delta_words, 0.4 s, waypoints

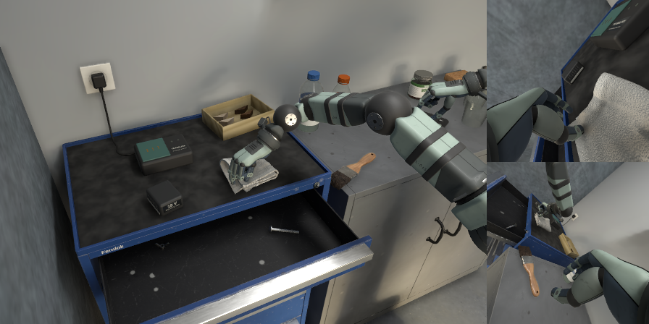R 503 538 913, -31 95 8, -92 -32 23, 18, tips 13 18 104, 13 61 106, 5 37 63, -8 34 55. L -10 649 766, -19 97 -13, 81 23 53, 16, tips 12 -19 104, 13 -59 106, 5 -37 62, -8 -34 56. Camera 806, 0 61 79, 100 0 0

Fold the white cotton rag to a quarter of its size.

R right 0t500500500i500500500m500500499r500500500 L down 8 near 1 tipaway 0 open 1t500501500i500500500m500500500r500499500
